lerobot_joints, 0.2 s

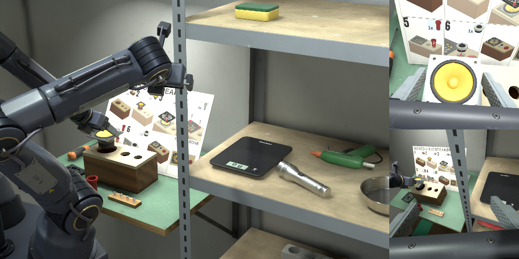R joints 5 -37 -10 105 23 70 128, 298 -283 480, 72 48 -50, 51 -86 -9, 110. L joints -10 22 0 123 -111 28 -69, 521 187 166, 71 8 -70, 11 -99 0, 85. Torso joints 478. Base. Camera -610 -1095 876, 72 57 -39, 62 -79 -2
{"right_j1.pos": 5.1, "right_j2.pos": -37.0, "right_j3.pos": -10.1, "right_j4.pos": 104.6, "right_j5.pos": 23.3, "right_j6.pos": 70.2, "right_j7.pos": 127.9, "right_grip.pos": 100, "left_j1.pos": -10.3, "left_j2.pos": 22.2, "left_j3.pos": 0.1, "left_j4.pos": 122.8, "left_j5.pos": -111.3, "left_j6.pos": 28.0, "left_j7.pos": -69.1, "left_grip.pos": 78, "t1.pos": 478.5, "forward.pos": 0.0, "left.pos": 0.0, "turn_left.pos": 0.0}

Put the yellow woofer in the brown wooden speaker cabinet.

{"right_j1.pos": 5.1, "right_j2.pos": -37.0, "right_j3.pos": -10.1, "right_j4.pos": 104.6, "right_j5.pos": 23.3, "right_j6.pos": 70.2, "right_j7.pos": 127.9, "right_grip.pos": 100, "left_j1.pos": -9.0, "left_j2.pos": 24.2, "left_j3.pos": 1.0, "left_j4.pos": 123.7, "left_j5.pos": -117.0, "left_j6.pos": 29.5, "left_j7.pos": -62.8, "left_grip.pos": 67, "t1.pos": 478.5, "forward.pos": 0.1, "left.pos": 0.0, "turn_left.pos": 0.0}
